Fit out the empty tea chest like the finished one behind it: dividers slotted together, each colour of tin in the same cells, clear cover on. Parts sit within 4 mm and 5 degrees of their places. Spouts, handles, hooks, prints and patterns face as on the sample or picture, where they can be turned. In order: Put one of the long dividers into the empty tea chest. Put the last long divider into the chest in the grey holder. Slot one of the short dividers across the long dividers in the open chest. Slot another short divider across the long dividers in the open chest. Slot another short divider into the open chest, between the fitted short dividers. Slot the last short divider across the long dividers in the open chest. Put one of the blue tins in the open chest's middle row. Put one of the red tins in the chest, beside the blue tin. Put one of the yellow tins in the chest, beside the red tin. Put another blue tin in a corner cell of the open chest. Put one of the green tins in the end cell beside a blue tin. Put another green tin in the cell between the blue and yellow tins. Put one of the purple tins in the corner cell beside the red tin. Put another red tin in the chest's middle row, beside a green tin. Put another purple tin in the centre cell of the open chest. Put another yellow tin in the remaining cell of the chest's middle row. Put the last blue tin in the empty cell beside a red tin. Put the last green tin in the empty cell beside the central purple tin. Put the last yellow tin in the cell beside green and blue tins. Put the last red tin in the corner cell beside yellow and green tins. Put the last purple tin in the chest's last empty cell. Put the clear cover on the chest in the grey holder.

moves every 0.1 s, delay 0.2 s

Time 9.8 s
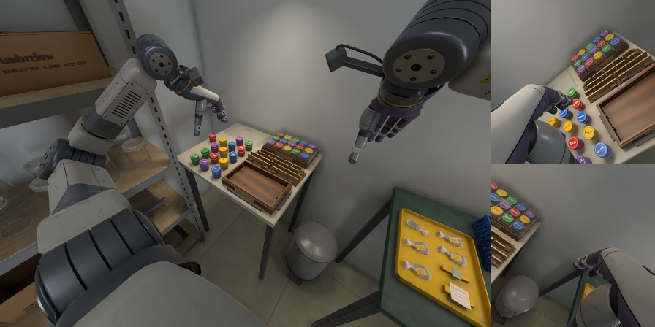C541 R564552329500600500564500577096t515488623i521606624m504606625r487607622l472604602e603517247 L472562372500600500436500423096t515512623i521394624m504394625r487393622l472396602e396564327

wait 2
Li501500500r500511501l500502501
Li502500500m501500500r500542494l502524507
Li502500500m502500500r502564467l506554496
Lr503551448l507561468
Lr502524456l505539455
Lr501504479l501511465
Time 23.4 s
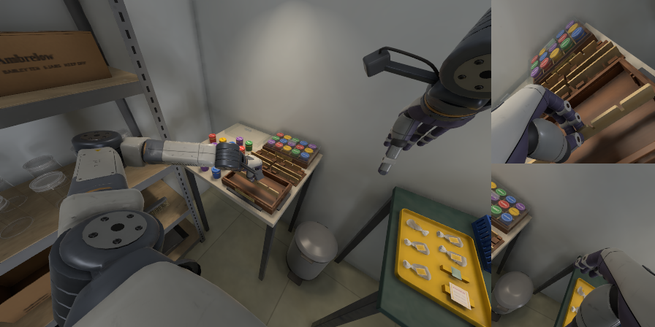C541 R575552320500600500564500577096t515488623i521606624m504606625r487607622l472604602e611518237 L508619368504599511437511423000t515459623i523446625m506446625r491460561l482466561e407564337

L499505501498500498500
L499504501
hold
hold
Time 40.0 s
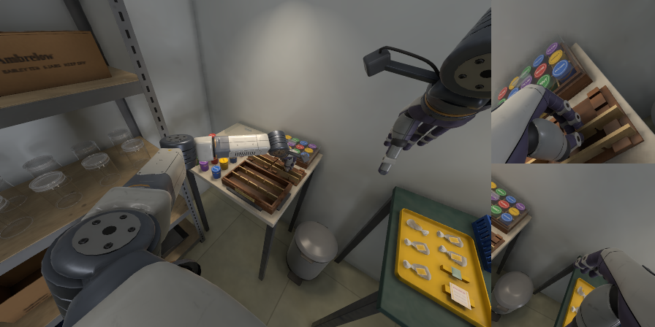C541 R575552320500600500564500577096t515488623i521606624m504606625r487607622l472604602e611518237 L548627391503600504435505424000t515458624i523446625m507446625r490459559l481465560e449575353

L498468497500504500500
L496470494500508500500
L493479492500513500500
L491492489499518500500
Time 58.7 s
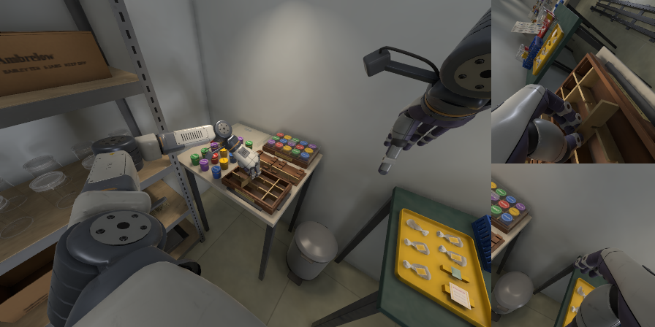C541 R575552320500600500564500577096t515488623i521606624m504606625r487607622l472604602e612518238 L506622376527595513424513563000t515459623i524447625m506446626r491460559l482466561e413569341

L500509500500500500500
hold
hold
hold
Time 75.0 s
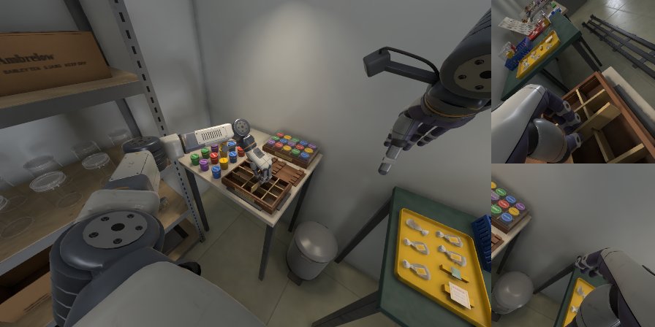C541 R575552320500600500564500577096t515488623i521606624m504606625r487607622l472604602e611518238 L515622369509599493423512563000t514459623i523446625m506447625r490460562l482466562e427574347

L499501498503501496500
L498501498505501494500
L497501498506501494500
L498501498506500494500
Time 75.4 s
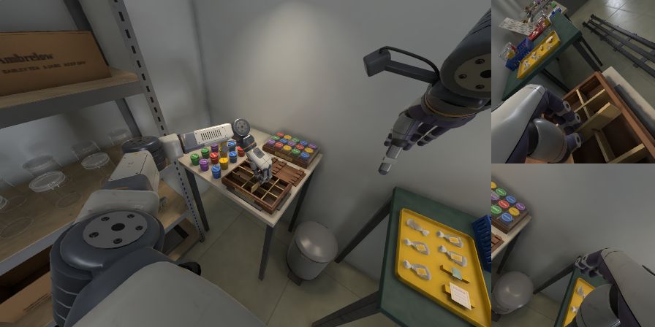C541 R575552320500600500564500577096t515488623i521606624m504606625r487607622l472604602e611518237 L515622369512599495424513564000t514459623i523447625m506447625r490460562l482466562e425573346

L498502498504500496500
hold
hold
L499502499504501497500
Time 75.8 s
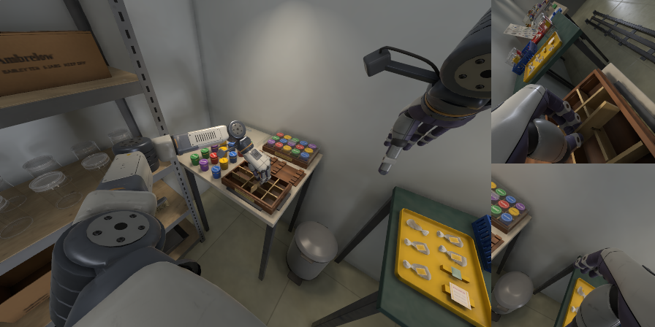C541 R575552320500600500564500577096t515488623i521606624m504606625r487607622l472604602e611518237 L515622369519598501425513565000t514459623i523447625m506447626r490460562l482466562e421573345

L498502498507501494500
L498503498508500494500
L499504498506500495500
L499507499
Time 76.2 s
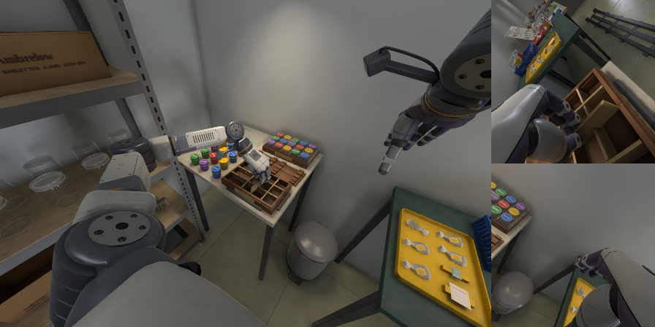C541 R575552320500600500564500577096t515488623i521606624m504606625r487607622l472604602e611518237 L515622369523597507426513566000t514459623i523446625m506447626r490460562l482466562e418572343

L499510499
hold
hold
hold
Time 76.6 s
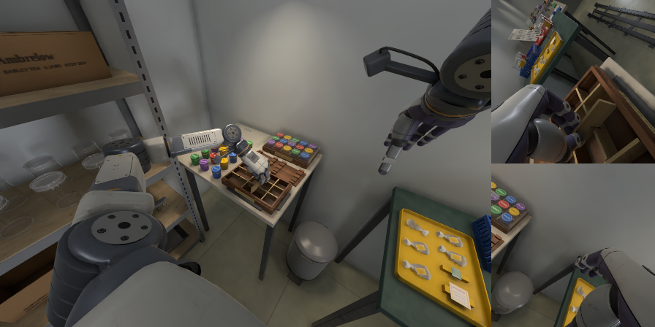C540 R575552320500600500564500577096t515488623i521606624m504606625r487607622l472604602e612518238 L515623369527596511426513566000t514459623i523447625m506447626r490460562l482466562e417572343

L500506500
L500503499500500500500
L500502499
L500501499502500499500
L499501499504501497500
L499501498506500494500
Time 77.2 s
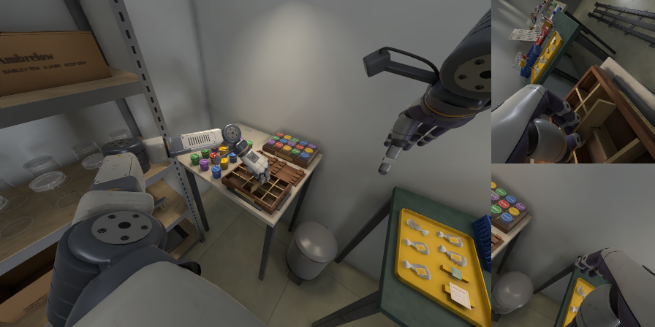C541 R575552320500600500564500577096t515488623i521606624m504606625r487607622l472604602e611518237 L515622368527596511426513566000t514459623i523447625m506447626r490460562l482466562e416572342

L499501499507500493500
L499501499506500494500
L499501499504500497500
hold
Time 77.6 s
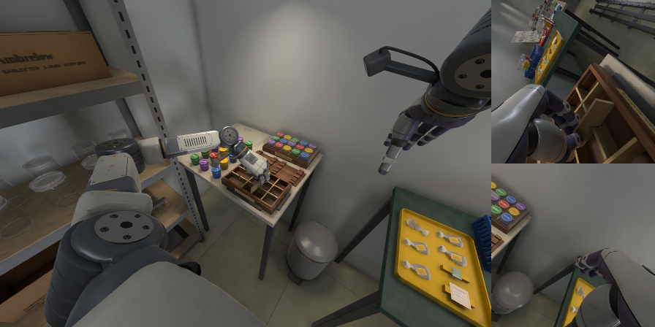C541 R575552320500600500564500577096t515488623i521606624m504606625r487607622l472604602e611518237 L515622368534592518427513567000t515459623i523447625m506447626r490460562l482466562e412571340

hold
L499502499504500496500
L498502499507500494500
L498503499508500493500
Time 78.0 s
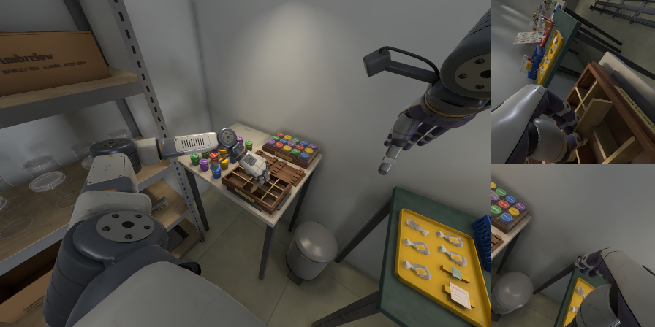C541 R575552320500600500564500577096t515488623i521606624m504606625r487607622l472604602e611518237 L515622368535591520427513568000t515459623i523447625m506447626r490460562l482466562e411570339

L499504500507501495500
L499507500
L499510500502500498500
hold
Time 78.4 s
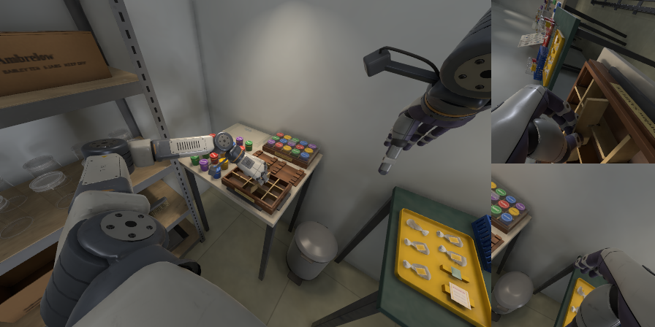C541 R575552320500600500564500577096t515488623i521606624m504606625r487607622l472604602e611518238 L515623368542586529429512569000t515459623i523446625m506447626r490460562l482466562e408569337

hold
hold
L500504500t505471485i497516492m499516490l500500501
L500499499t502490496i499506498m500506497l500500501
L501488500t500501500i501499500m500499500l501500500
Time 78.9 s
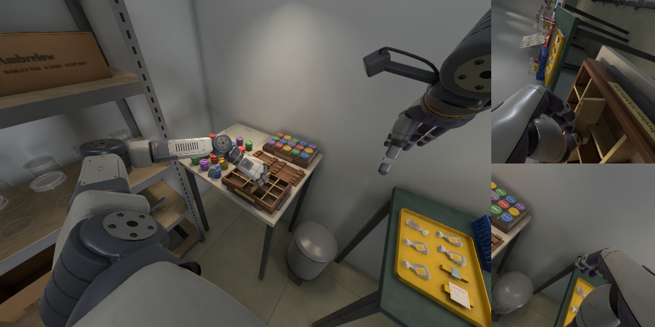C540 R575552320500600500564500577096t515488623i521606624m504606625r487607622l472604602e612519238 L515623369544585530429513569000t514459623i522446625m506447626r490460562l482466562e408569337

L501478500499500501500t501503500i502497500m499497500l501500500
L502479501496499506500t500504500i501496500m499496500
L502488502492499511500
L503496504489499514500m500496500r500500501l500499500
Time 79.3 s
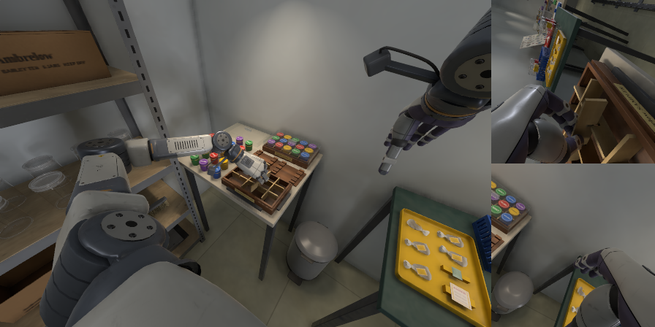C541 R575552320500600500564500577096t515488623i521606624m504606625r487607622l472604602e611518237 L515618368542586529428512569003t514462623i522444625m506444626r490460562l481466562e408568337

L503499504488498514500t501502501i501499500r500500502
L504499504488498515500m501499500l499497498e525503515
L503498503489499515500r500500502l500498499
L504498503489499515500m501500499r500500502l499497498
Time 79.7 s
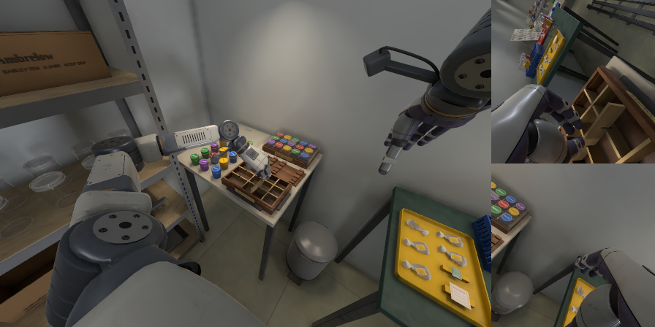C541 R575552320500600500564500577096t515488623i521606624m504606625r487607622l472604602e611518237 L515616368525595516425509566009t514465624i523441625m505440626r490460563l480466562e417570342

L504500503488499514500r500500502l499497499
L504500503488499514500
L503499503489499513500
L502499502492499511500
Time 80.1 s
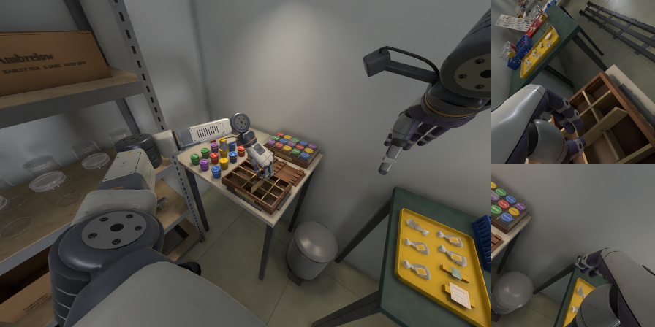C541 R575552320500600500564500577096t515488623i521606624m504606625r487607622l472604602e611518237 L516616369506600501423504564010t515465624i523441625m507440625r490460565l479462560e428572348

L501500502494499508500
L501500501497499505500
hold
hold
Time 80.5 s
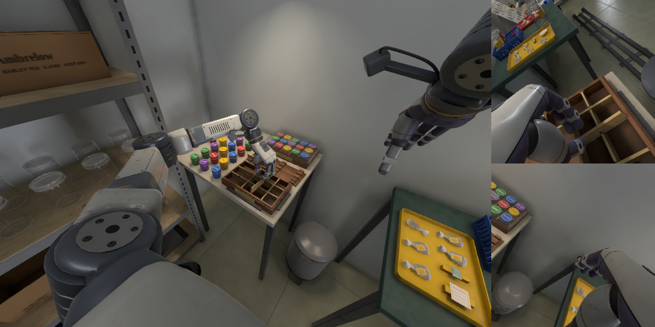C541 R575552320500600500564500577096t515488623i521606624m504606625r487607622l472604602e611518237 L516616370492599490422500562010t515465624i523441625m507440625r490460566l479461560e435572350

L498503501499499496500
L497506501497498493500
L496509501496498492500
L497510500497498493500
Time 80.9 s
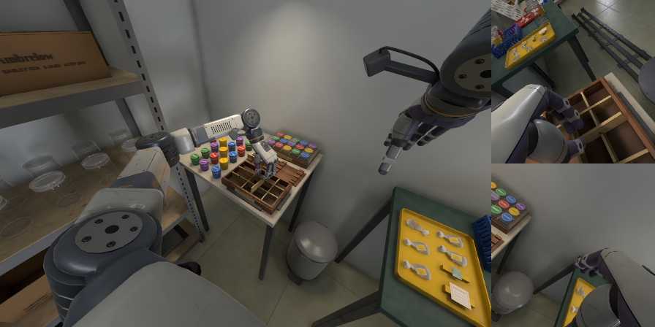C541 R575552320500600500564500577096t515488623i521606624m504606625r487607622l472604602e611518237 L516616370494599488421503561010t515465624i523441625m507440625r490460566l479461560e433573350

L499513499
L500514498500499498500
L501510498
hold
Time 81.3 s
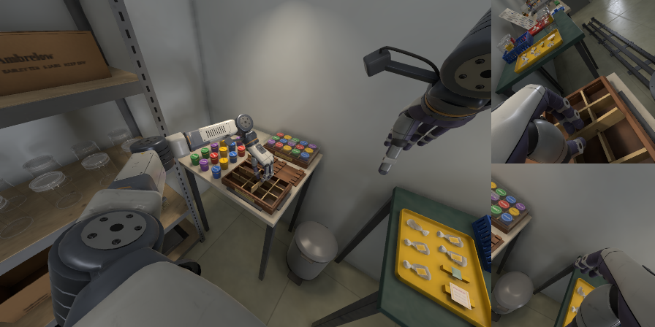C541 R575552320500600500564500577096t515488623i521606624m504606625r487607622l472604602e612518237 L515621370502599485420511560010t515465624i523441625m507440625r490460566l479461560e431575348

hold
hold
Lt500495500i501505500m500504500
hold
Lt500495500i500505500m500504500
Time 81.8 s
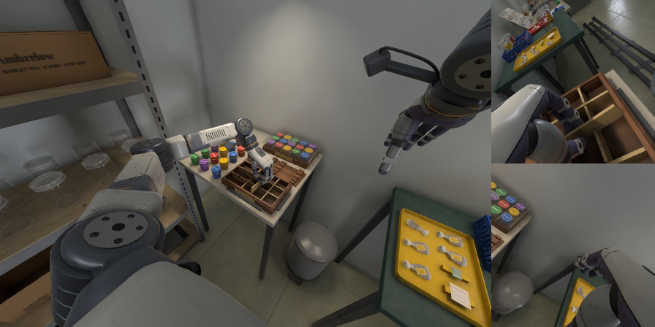C541 R575552320500600500564500577096t515488623i521606624m504606625r487607622l472604602e611518237 L515623369502599485420511559009t515465624i524442625m507441625r490460566l479461560e431576348

Lt500495500i500506500m500505500
Lt500501500i499501500
Lt501492498i499505498m499503499
Lt503475489i496512494m499509494r500499498l500499498
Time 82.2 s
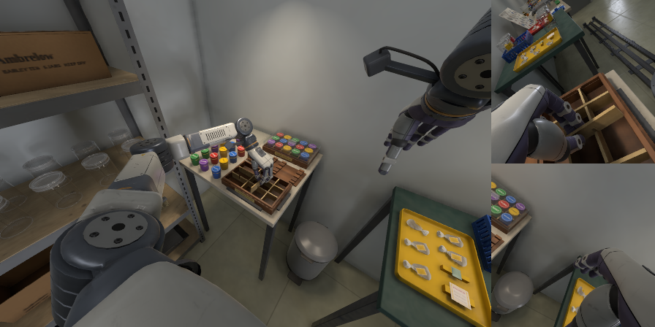C541 R575552320500600500564500577096t515488623i521606624m504606625r487607622l472604602e611518237 L515622369503599485420511559001t515462625i525446627m507445626r490460566l479461560e431576348

Lt505461479i495518491m498515490r500500497l501500497
Lt506458475i495521489m498518489l501499497
Lr500500497l501499497
Ll502503502
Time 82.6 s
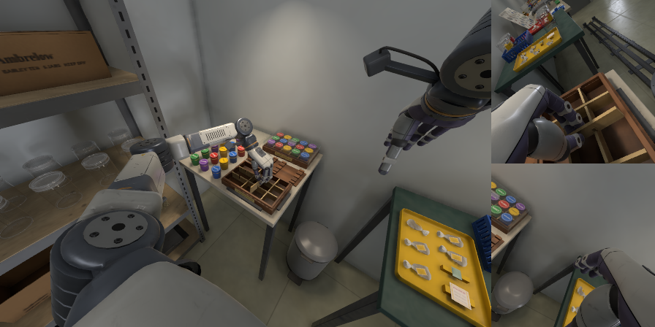C541 R575552320500600500564500577096t515488623i521606624m504606625r487607622l472604602e611518237 L515623369503599485420511559000t516459624i527448625m509446624r490460563l479461557e431576348

Li494520490l502503502
hold
Ll502502503
Ll502502503
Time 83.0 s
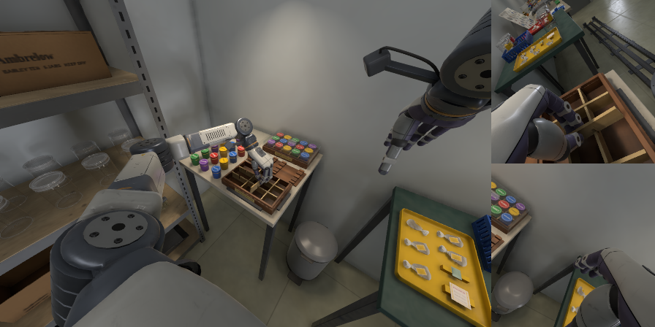C541 R575552320500600500564500577096t515488623i521606624m504606625r487607622l472604602e611518237 L515622369502599485420511559000t514459624i525447625m507446625r490460562l481464559e431576348

Ll502502503
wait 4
L500500500501500499500
L500500499502500498500
L499500499505500497500
L499499499506500496500
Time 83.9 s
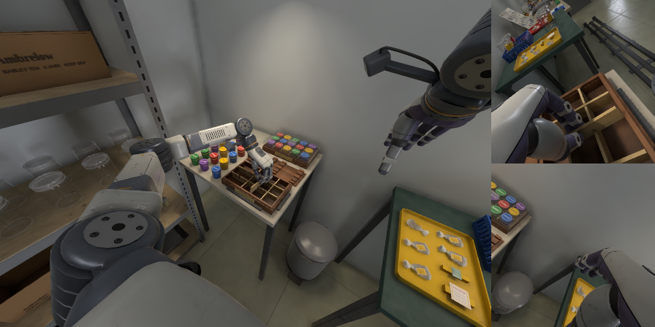C541 R575552320500600500564500577096t515488623i521606624m504606625r487607622l472604602e611518237 L515622369504599486420511559000t514459624i525447625m507446625r490460562l482466561e430576348

L499500499507500496500
L499500499505500496500
L499500500503500498500
hold
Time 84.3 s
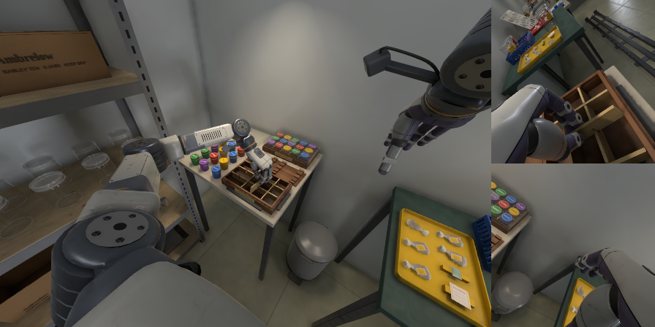C541 R575552320500600500564500577096t515488623i521606624m504606625r487607622l472604602e611518237 L515622369509599495421510560000t514459624i525447625m507446625r490460562l482466561e426575346

hold
hold
hold
L500502500502501498500
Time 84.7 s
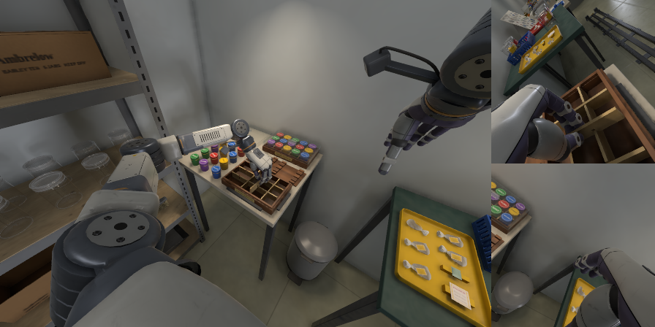C541 R575552320500600500564500577096t515488623i521606624m504606625r487607622l472604602e611518237 L515622369509599495421510560000t514459624i525447625m507445625r490460562l482466561e425575346

L500504500504502497500
L500506500
L500508500
L500508500
hold
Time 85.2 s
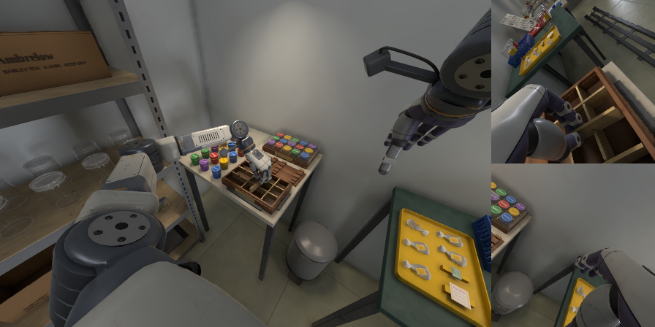C541 R575552320500600500564500577096t515488623i521606624m504606625r487607622l472604602e612518238 L515624369512599499422510562000t514459624i525447625m508445625r490460562l482466561e424575346

hold
L500507500
L500510500
L500513500
L500515500
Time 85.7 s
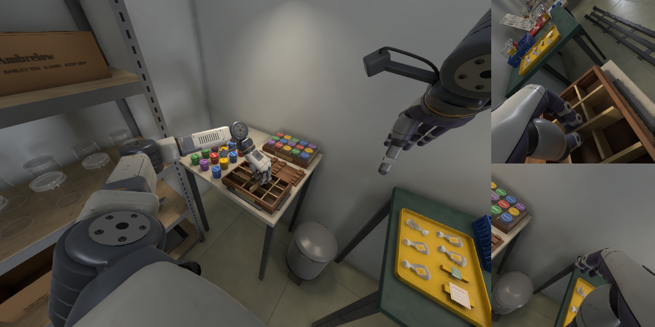C540 R575552320500600500564500577096t515488623i521606624m504606625r487607622l472604602e612518238 L515624370512599499422510562000t514458624i525447625m508445625r490460562l482466561e424575346

L500515500
hold
hold
L500507500500500501500e499498500
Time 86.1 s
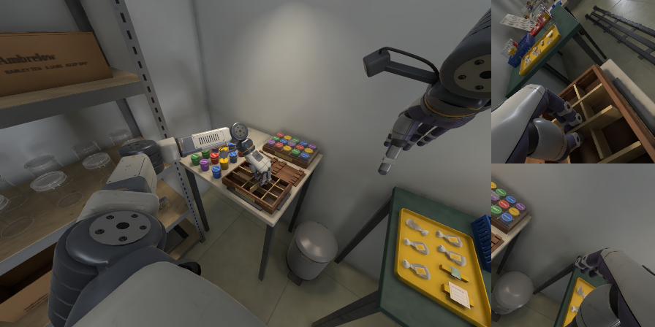C540 R575552320500600500564500577096t515488623i521606624m504606625r487607622l472604602e612519238 L515625370513599499422510562000t513458624i525447625m508445625r490460562l482466561e425576346

L500501499e498496500
L500500500500500500500e500497501
hold
hold
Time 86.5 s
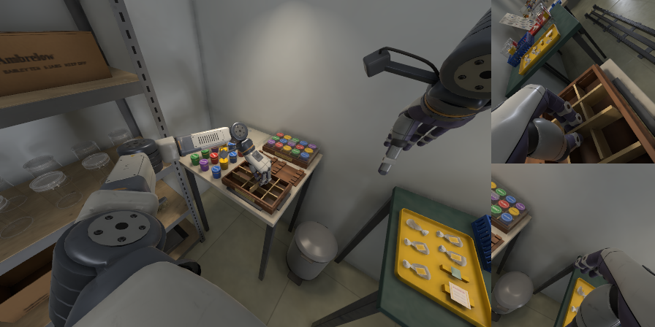C541 R575552320500600500564500577096t515488623i521606624m504606625r487607622l472604602e611518237 L515625369512599500422510562000t513458624i525447625m508445625r490460562l482466561e424574345

L500501499
hold
hold
hold
L500500500500499500500
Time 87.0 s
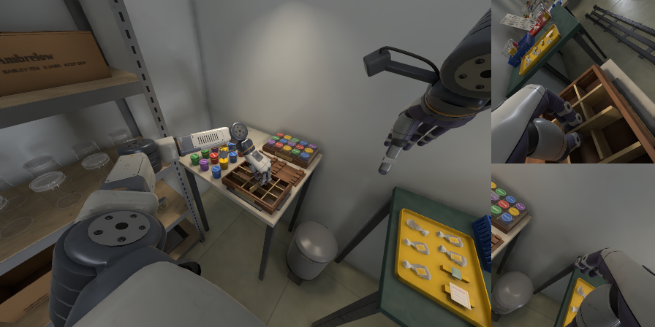C541 R575552320500600500564500577096t515488623i521606624m504606625r487607622l472604602e611518237 L515625369513599500422510562000t513458624i525447625m508445625r490460562l482466561e423574345

L500499500500497499500
L500499500500494498500
L500499500500493498500
L500499500500495498500
L500499500
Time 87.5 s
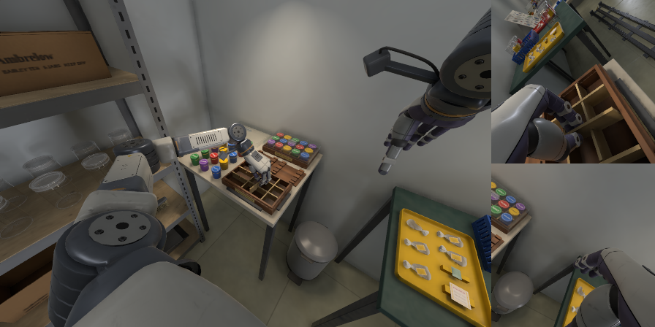C541 R575552320500600500564500577096t515488623i521606624m504606625r487607622l472604602e611518237 L515624369514599500418512556000t513458624i525447625m508445625r490460562l482466561e421574344

hold
hold
hold
L500501499501500499500
L501502499502500499500
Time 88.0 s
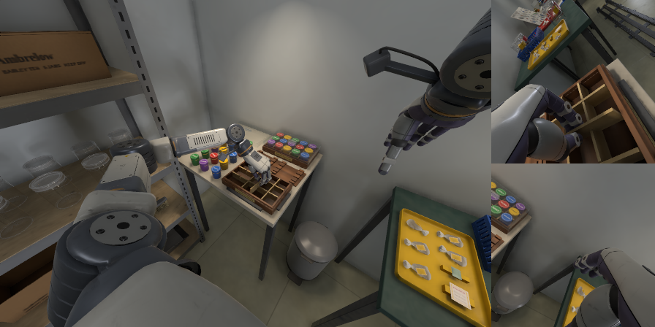C541 R575552320500600500564500577096t515488623i521606624m504606625r487607622l472604602e611518237 L515624369515599501417513555000t513458624i525448625m508445625r490460562l482466561e420574344

hold
L502501499
hold
hold
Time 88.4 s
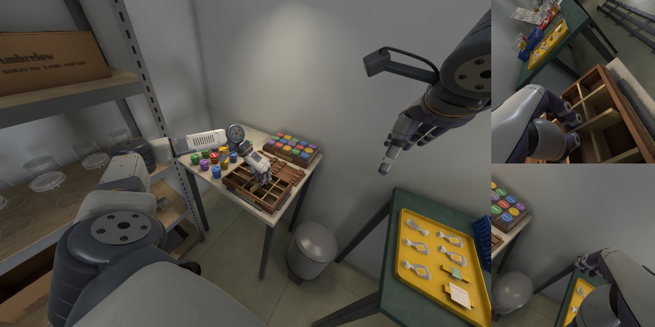C541 R575552320500600500564500577096t515488623i521606624m504606625r487607622l472604602e612518237 L515625369516599503417512555000t513458624i524448625m508445625r490460562l482466561e420574344

Lt506469484i495515493m497515492l500500501
L500498499t502489496i498505498m499505498
L500486500t501501500i501499500m502499500l501500500
L500474499500501502500t503503500i504497500m505497500l501500500
